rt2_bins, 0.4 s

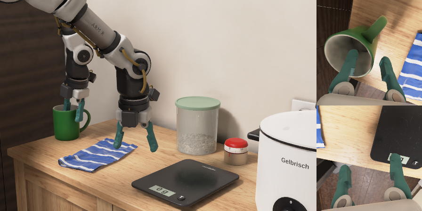R 532 34 104, 3 8 -100, 96 -29 0, 72. L 344 369 83, -16 14 -98, 73 -65 -21, 41. Camera 533 -979 468, 5 96 -26, 100 -5 1

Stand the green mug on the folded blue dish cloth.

0 128 128 128 128 128 128 0 128 128 128 128 129 128 252
